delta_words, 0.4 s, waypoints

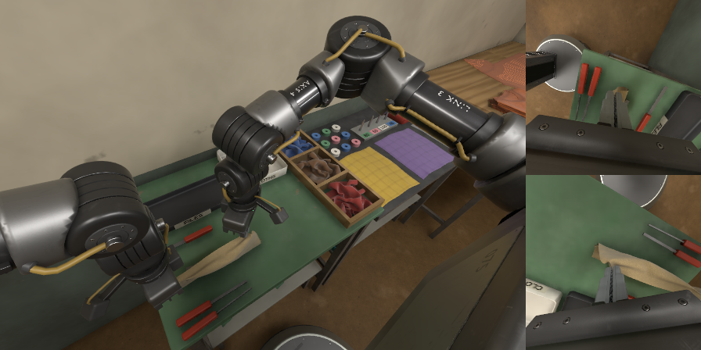R -23 513 286, 0 100 -1, -30 -1 -95, 2. L -167 510 152, 0 100 0, -63 0 77, 2. Base. Camera 615, 3 74 67, 100 -5 0

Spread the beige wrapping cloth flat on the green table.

R right 1 up 12 near 2 tipaway 0 close 1 L left 4 up 12 away 2 tipaway 0 open 1 B500500500
